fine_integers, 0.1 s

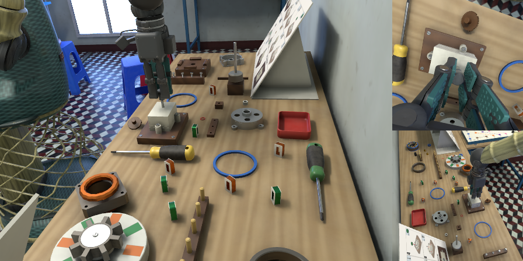R 568 -592 111, 0 0 -100, 35 94 0, 15. Camera 563 -1341 423, 10 86 -51, 98 -16 -8
56774,-59174,11116,5565,30908,68,1543

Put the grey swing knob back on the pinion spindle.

56789,-59213,10172,5564,30896,64,903
